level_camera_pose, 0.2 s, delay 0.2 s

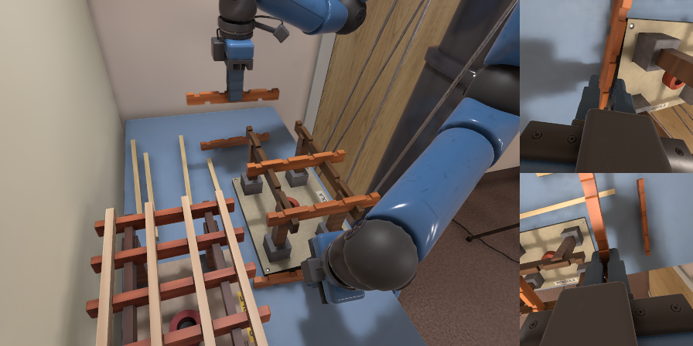R -31 317 598, -1 100 1, -27 -1 96, 10. L 133 480 270, -9 91 40, -20 -41 89, 20. Base. Camera 1299, 5 68 74, 100 -8 0
R492579400499600501473499596010 L533620317491591540480459589020 B500500500

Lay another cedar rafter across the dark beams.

R512579384500600500472500596000
